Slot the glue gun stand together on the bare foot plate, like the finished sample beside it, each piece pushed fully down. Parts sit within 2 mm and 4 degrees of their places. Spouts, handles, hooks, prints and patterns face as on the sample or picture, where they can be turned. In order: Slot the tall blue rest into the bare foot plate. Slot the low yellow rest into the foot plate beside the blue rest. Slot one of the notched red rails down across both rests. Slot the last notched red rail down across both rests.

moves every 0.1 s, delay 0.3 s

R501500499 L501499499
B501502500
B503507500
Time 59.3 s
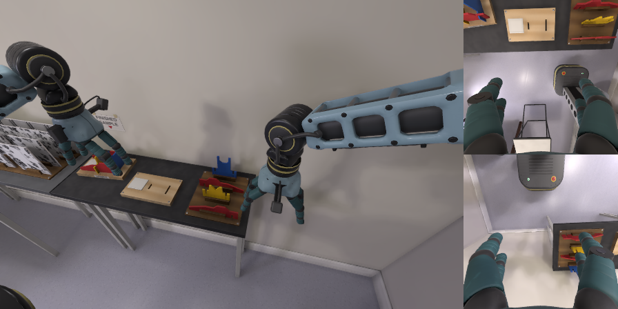C541 R525597316500600500404500528112t519434631i519566631m481566631r481434631e573506267 L420578338500600500596500472112t519566631i519434631m481434631r481566631e380547277 E515542

B506515501
B509523501
L497501500 B512530502
R497499500 B514537502
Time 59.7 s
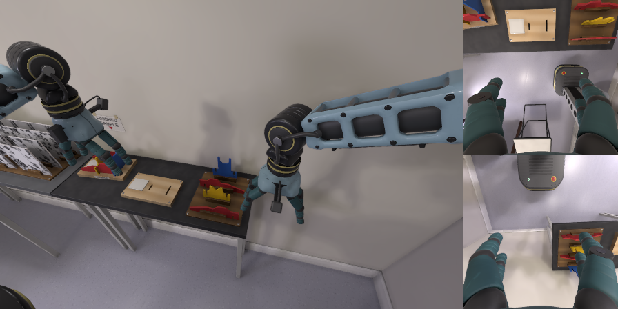C541 R525597316500600500404500528112t519434631i519566631m481566631r481434631e572507267 L420578338500600500596500472112t519566631i519434631m481434631r481566631e380547277 E515542

B516543502
B519547502
B521551503
B522556503
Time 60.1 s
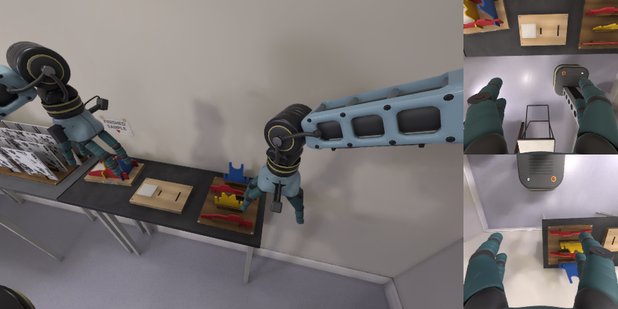C541 R525597316500600500404500528112t519434631i519566631m481566631r481434631e574507266 L420578338500600500596500472112t519566631i519434631m481434631r481566631e382547276 E515542

B522559503
B523560503
B524561503
B524561503
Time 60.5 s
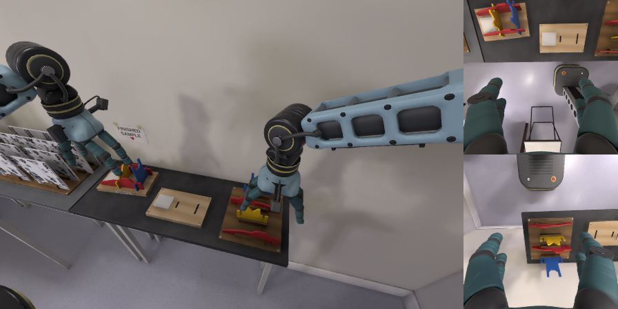C541 R525597316500600500404500528112t519434631i519566631m481566631r481434631e575506265 L420578338500600500596500472112t519566631i519434631m481434631r481566631e383547275 E515542

R502500499 B523560503
B523557503
B522554502
B520551502
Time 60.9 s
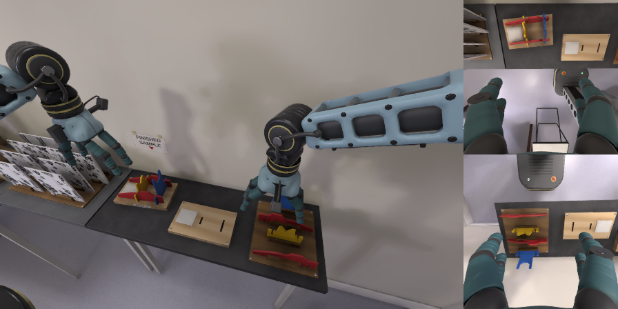C541 R525597316500600500404500528112t519434631i519566631m481566631r481434631e576506264 L420578338500600500596500472112t519566631i519434631m481434631r481566631e384547275 E515542

B518547502
B516541503
B513535502
B511528501
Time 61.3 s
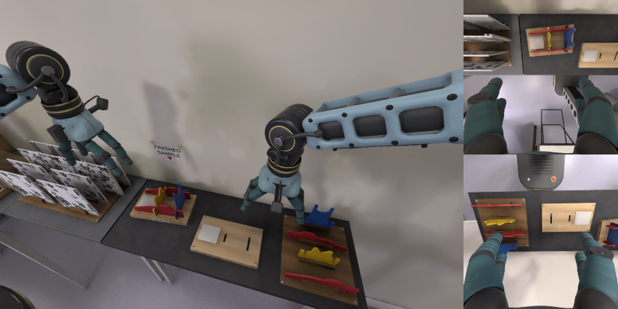C541 R525597315500600500404500528112t519434631i519566631m481566631r481434631e575506264 L420578337500600500596500472112t519566631i519434631m481434631r481566631e383547275 E515542

B508521501
B506513501
B503506500
hold
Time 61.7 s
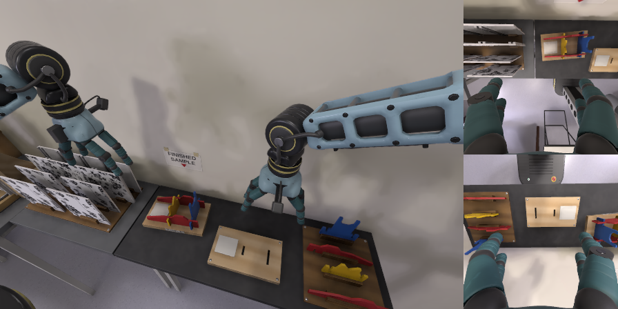C541 R526597315500600500404500528112t519434631i519566631m481566631r481434631e575506265 L421579337500600500596500472112t519566631i519434631m481434631r481566631e382547275 E515542

hold
hold
hold
hold
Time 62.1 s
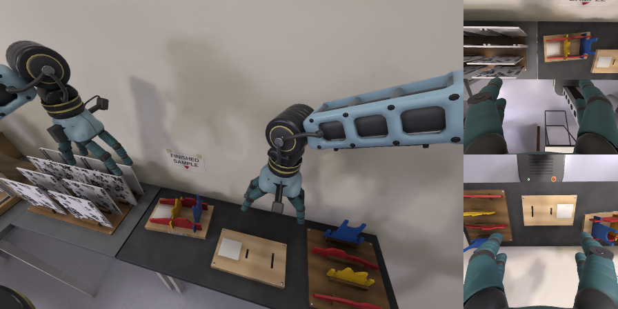C541 R525597315500600500404500528112t519434631i519566631m481566631r481434631e573506266 L420578337500600500596500472112t519566631i519434631m481434631r481566631e381547277 E515542

hold
hold
hold
E494501
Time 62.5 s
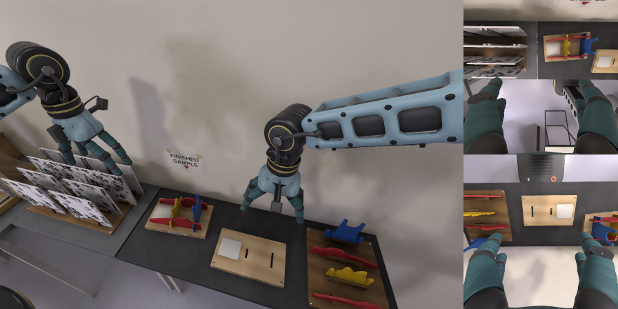C541 R525597316500600500404500528112t519434631i519566631m481566631r481434631e573506267 L420578338500600500596500472112t519566631i519434631m481434631r481566631e381547277 E515542

E474507
E444514
E420521
E413522
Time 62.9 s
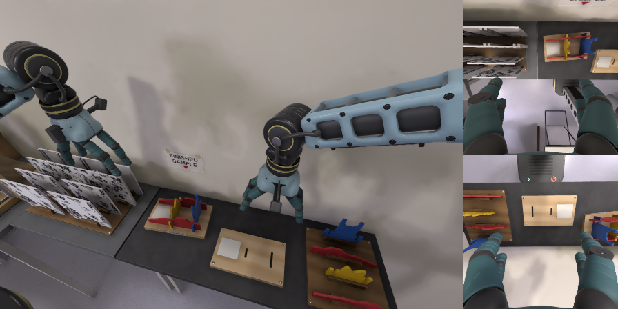C541 R524597316500600500404500526112t519434631i519566631m481566631r481434631e572506268 L419578337500600500596500474112t519566631i519434631m481434631r481566631e380547275 E514542

E430518
hold
hold
hold
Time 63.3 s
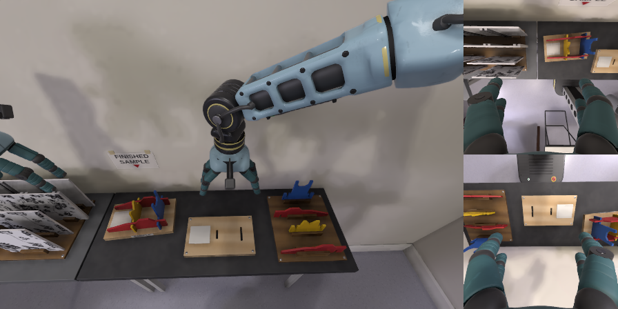C546 R496595321500600500400500495112t519434631i519566631m481566631r481434631e557505290 L389577308500600500600500505112t519566631i519434631m481434631r481566631e372545237 E496546

hold
hold
hold
hold
R506501502500499500500t500511500i500490500m500490500r500510500
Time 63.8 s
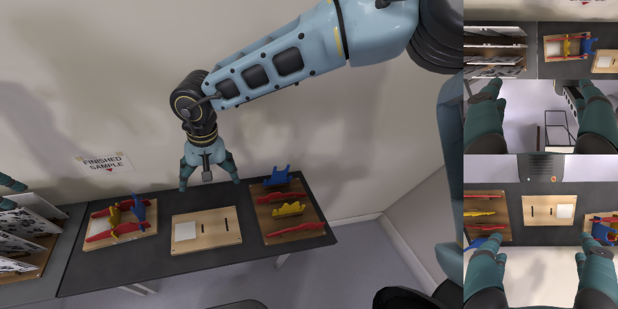C548 R487595320500600500401500485112t519434631i519566631m481566631r481434631e550504296 L382576297500600500599500515112t519566631i519434631m481434631r481566631e372545225 E490548

R511502505500497500500t500512500i500488500m500488500r500512500
R519503509500493500500t500511500i500489500m500489500r500511500
R525505512500487500500t500510499i500490499m500490499r500510499
R529506515500482500500t500511500i500489500m500489500r500511500
R531507516500479500500t500511500i500489500m500489500r500511500
R531507516500477500500t500512500i500489500m500489500r500511500e531516511
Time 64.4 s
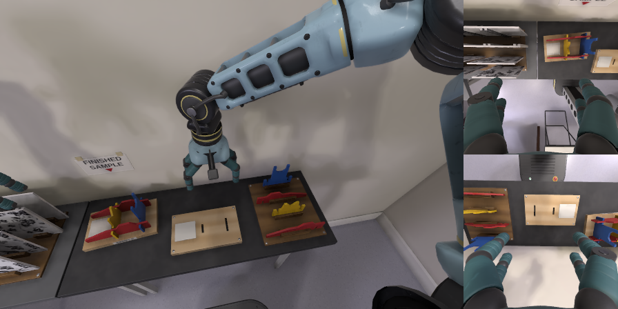C548 R490595322500600500402500481093t519446631i519555632m481555632r481445632e553505296 L382576297500600500599500515112t519566631i519434631m481434631r481566631e372545225 E490548

R532507516500476500500t500512500i500489500m500489500r500511500e536524513
R532507517501476500500t500512500i500489500m500489500r500511500e537527512
R533507517501476500500t500512500i500489500m500489500r500511500
R532508517501476500500t500512500i500488500m500488500r500512500
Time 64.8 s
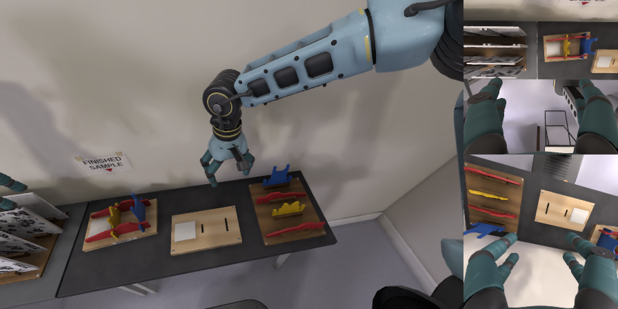C548 R500598327500600500409500458069t519459631i519543631m481543631r481457631e562508299 L382576297500600500599500515112t519566631i519434631m481434631r481566631e372545225 E490548

R532507516500476500500t500506500i500488500m500488500r500512500e528521504
R532508516500477499500t500506500i500489500m500489500r500511500e527522503
R532508516500477499500i500494500m500494500r500506500
R532510517501476500500t500504499i500495499m500495499r500505499
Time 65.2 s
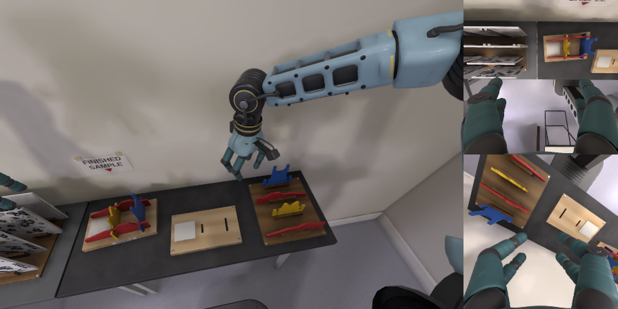C548 R511600333499600500425499434041t519474631i519531632m481531632r481469632e575516301 L382576297500600500599500515112t519566631i519434631m481434631r481566631e371545224 E490548

R531510516501476500500t500510497i500487496m500487496r500513496e521517498
R531511516501476500500t500501500i500499500m500499500r500501500e520521499
R530513516500476500500t500498501
R530516515500476500500
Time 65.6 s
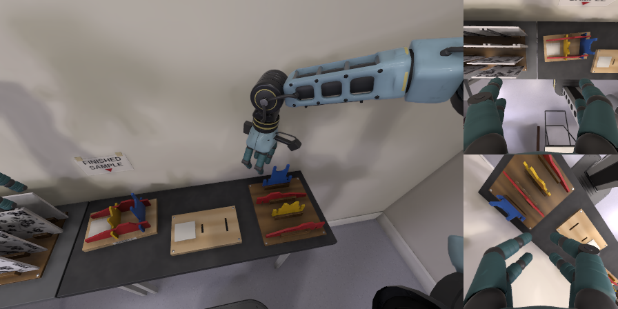C548 R522604339500600500447499415026t519480631i519521631m481521631r481479631e584523302 L382576297500600500599500515112t519566631i519434631m481434631r481566631e371545224 E490548

R528517515500476500500
R527520513501476499500i500501500m500501500r500499500
R524523512501477499500
R520528510501478500500
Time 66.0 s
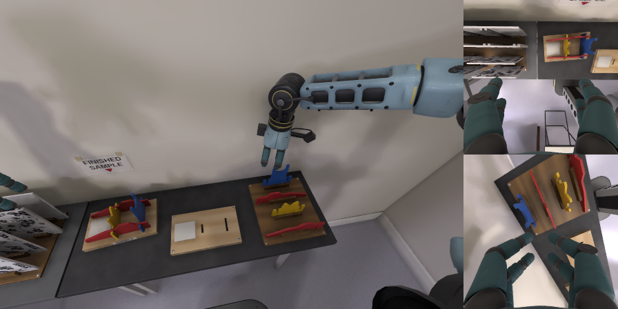C548 R532608345499600499475499403022t519481631i519519631m481519631r481481631e591530301 L382576297500600500599500515112t519566631i519434631m481434631r481566631e371545225 E490548

R516531508500480500500e505523502
R510533504500486500500
R506531501
R502525500501498500500
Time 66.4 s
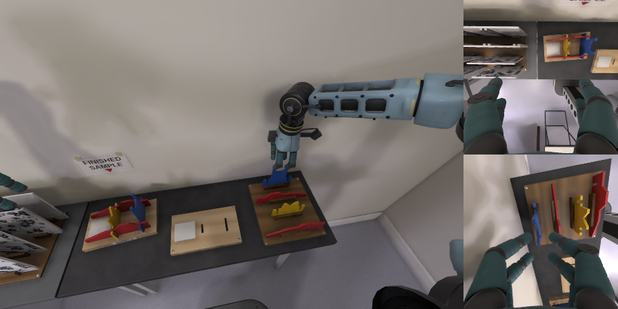C548 R541616350500600500503500400024t519480631i519520631m481520631r481480631e594535301 L382576297500600500599500515112t519566631i519434631m481434631r481566631e371545225 E490548

R501518499
R500510499
hold
hold
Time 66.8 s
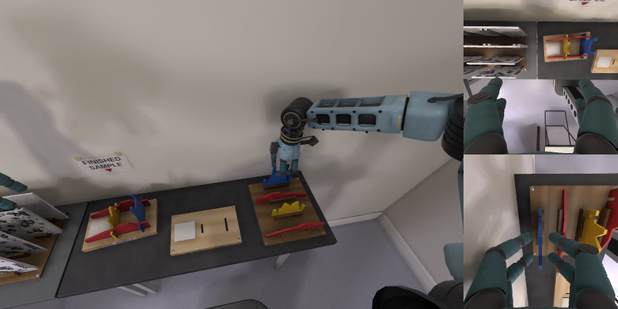C548 R544627351500600499515499401024t519480631i519520631m481520631r481480631e594542302 L382576297500600500599500515112t519566631i519434631m481434631r481566631e371545224 E490548

hold
R501499499
hold
hold
R502498498
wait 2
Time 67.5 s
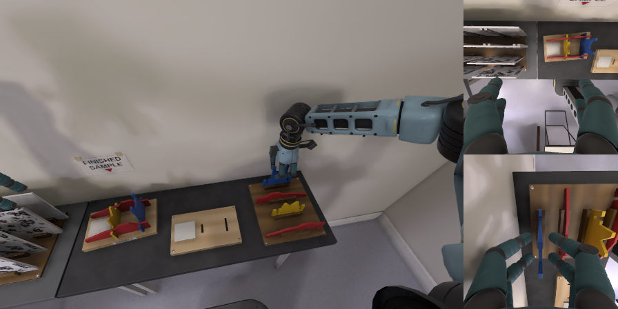C548 R544630351500600500515500401024t519480631i519520631m481520631r481480631e593543302 L382576297500600500599500515112t519566631i519434631m481434631r481566631e371545225 E490548

hold
R500500499
hold
R500501500t500503499i500496499m500496499r500504499
R501502500t500510497i500485495m500485495r500515495
R501502500t500505500i500495500m500495500r500505500
Rt500503501i500497501m500497501r500503501
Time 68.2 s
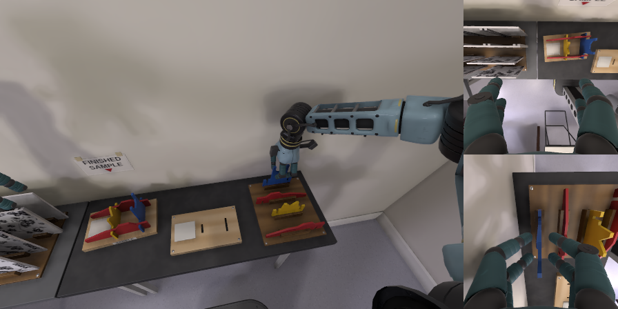C548 R544630351500600500515500401024t519480631i519520631m481520631r481480631e594543302 L382576297500600500599500515112t519566631i519434631m481434631r481566631e371545225 E490548

Rt500502501i500500502m500500502r500500502
Rt500504500i500498501m500498501r500502501
Rt500505500i500496500m500496500r500504500
Rt500504500i500496500m500496500r500504500
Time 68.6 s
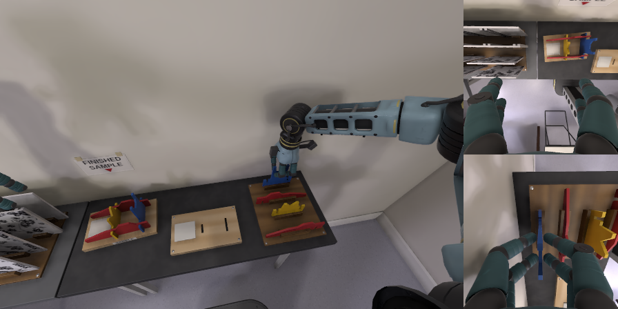C548 R544630351500600500515500401010t519486631i519513630m481513630r481487630e593543302 L382576297500600500599500515112t519566631i519434631m481434631r481566631e371545224 E490548

Rt500504500i500495500m500495500r500505500
Rt500502499i500497499m500497499r500502499
Rt500512494i500482491m500482491r500518491
Rt500521487i500468479m500468479r500531479
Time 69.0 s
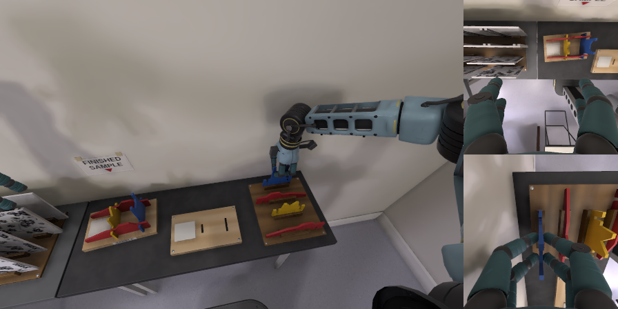C548 R544630351500600500515500401004t519491631i519510631m481510631r481490631e593543302 L382576297500600500599500515112t519566631i519434631m481434631r481566631e371545225 E490548

Rt500526483i500462470m500462470r500538470
Rm500463471r500536472
R500497499
R500492499
R500483499t500524485
R500474499500499500500
R498468497500495500500
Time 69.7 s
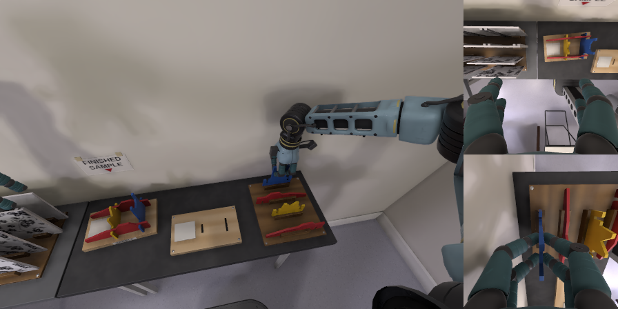C548 R544630351500600500515500401000t519493630i519508630m481508630r481493630e593543302 L382576297500600500599500515112t519566631i519434631m481434631r481566631e371545224 E490548

R494466494500489500500
R489469489500483500500
R483473485500479500500
R479479482500478500500
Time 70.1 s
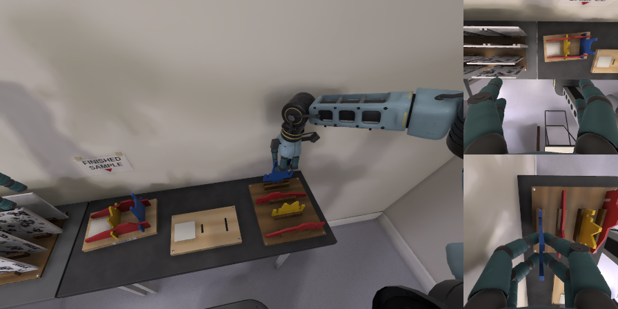C548 R543621351500600500518500402000t519493630i519508630m481508630r481493630e595540301 L382576296500600500599500515112t519566631i519434631m481434631r481566631e371545224 E490548

R477484480499477500500
R476488479499477500500e492491503
R475491478500477500500
R474493477500477500500
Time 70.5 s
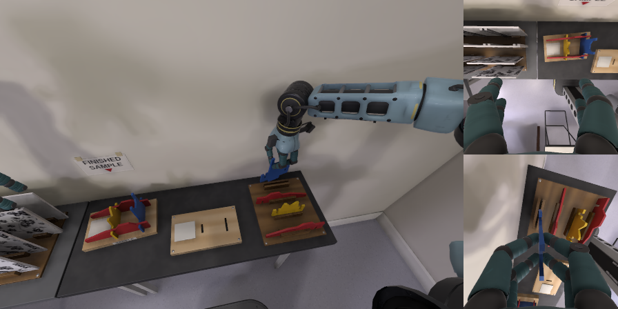C548 R537612346500600500542500409000t519493630i519508630m481508630r481493630e595536300 L382576297500600500599500515112t519566631i519434631m481434631r481566631e371545225 E490548

R474495477500477501500
R474496477499477501500
R475498477499477500500
R475499477500477500500
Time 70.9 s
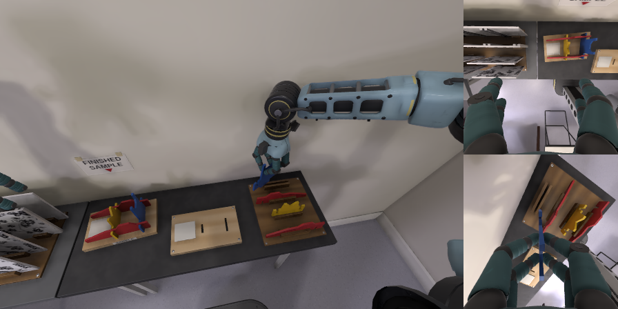C548 R528609339501600500566500425000t519493630i519508630m481508630r481493630e592534301 L382576297500600500599500515112t519566631i519434631m481434631r481566631e371545225 E490548

R474500477500477500500
R474501477500477501500
R474502477500477501500
R475504477500477501500e478500508
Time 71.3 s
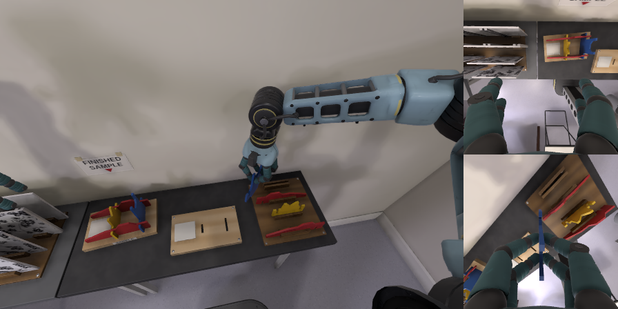C548 R518608331501600500584500446000t519493630i519508630m481508630r481493630e587533304 L382576297500600500599500515112t519566631i519434631m481434631r481566631e371545225 E490548

R475506477500477500500e476500508
R476509478500477500500e476502508
R476513479499477501500e476506508
R479516481499478501500
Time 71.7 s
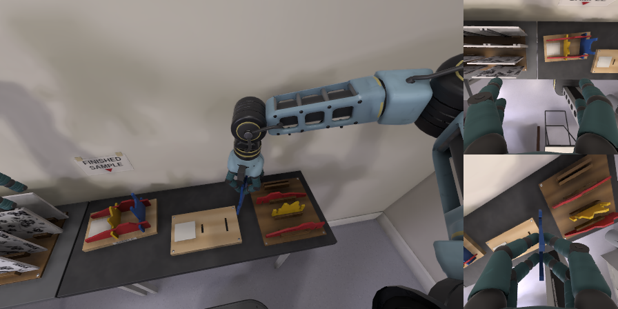C548 R508610323500600500596500472000t519493630i519508630m481508630r481493630e581533307 L382576297500600500599500515112t519566631i519434631m481434631r481566631e372545225 E490548

R483519484500479501500
R488522488500483501500
R493526492500487501500
R497526495500492500500
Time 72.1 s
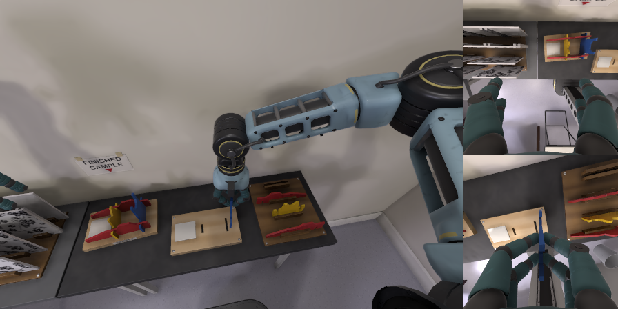C548 R500615317501600500600499499000t519493630i519508630m481508630r481493630e573534310 L382576297500600500599500515112t519566631i519434631m481434631r481566631e372545225 E490548

R499521497
R500514498
Rt500523486i500463470m500463470
hold
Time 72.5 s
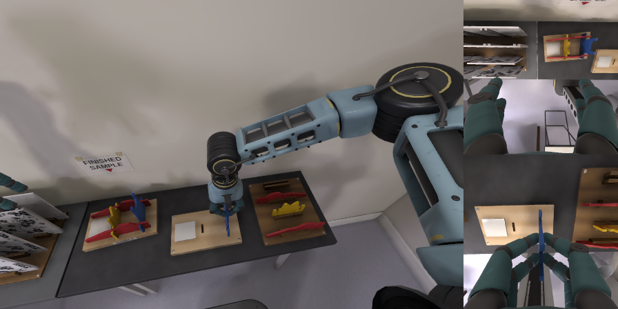C548 R497624314501600500599499515000t519493630i519508630m481508630r481493630e568539312 L382576297500600500599500515112t519566631i519434631m481434631r481566631e372545225 E490548

hold
hold
R501502500500499499500
R501504500
R500505500501499498500
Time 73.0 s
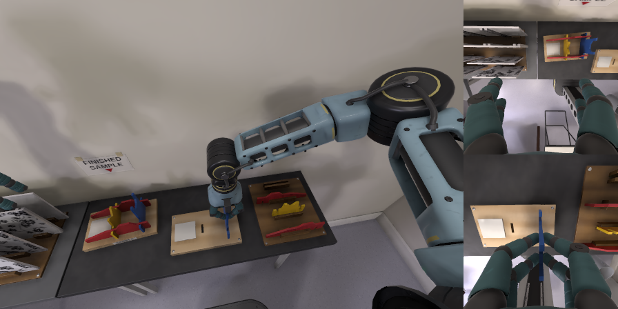C548 R497626314501600500599499515000t519493630i519508630m481508630r481492630e567541312 L382576297500600500599500515112t519566631i519434631m481434631r481566631e372545225 E490548

R500505500501499499500
R501505499
R501505499
R502506499
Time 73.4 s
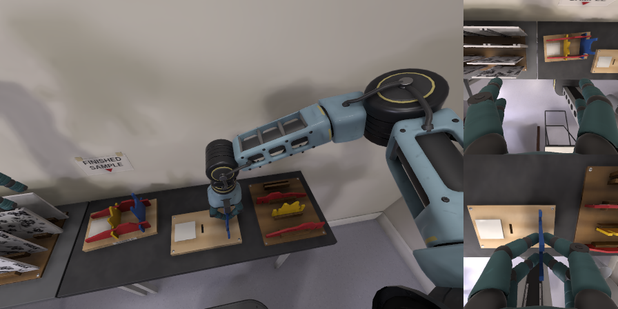C548 R496628314502600500599498516000t519493630i519508630m481508630r481492630e566541312 L382576297500600500599500515112t519566631i519434631m481434631r481566631e372545225 E490548

R502508500
R502511500
R502514500
R502516500t500524484i500464472m500464472r500536472
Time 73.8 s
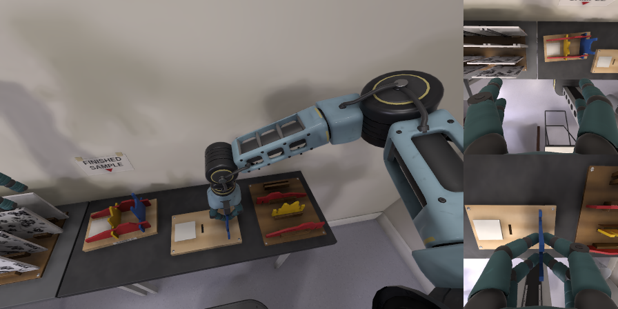C548 R496629314502600500599498517000t519493630i519508630m481508630r481493630e565542313 L382576297500600500599500515112t519566631i519434631m481434631r481566631e372545225 E490548

R502518501 L501500501
R502516501
hold
hold
